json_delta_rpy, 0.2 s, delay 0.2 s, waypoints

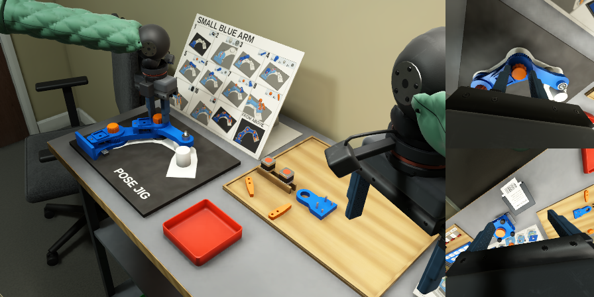R 526 -330 299, 0 0 -100, 32 95 0, 110. L 698 392 82, 0 1 -100, 22 -98 -1, 39. Base. Camera 161 -435 663, 56 59 -58, 73 -68 1

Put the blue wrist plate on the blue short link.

{"right": {"position": {"x": -0.6, "y": 0.5, "z": 0.4}, "rotation": {"roll": 0.0, "pitch": 0.0, "yaw": 0.3}}, "left": {"position": {"x": -0.3, "y": 0.0, "z": 4.5}, "rotation": {"roll": 0.0, "pitch": -0.1, "yaw": 0.1}}}
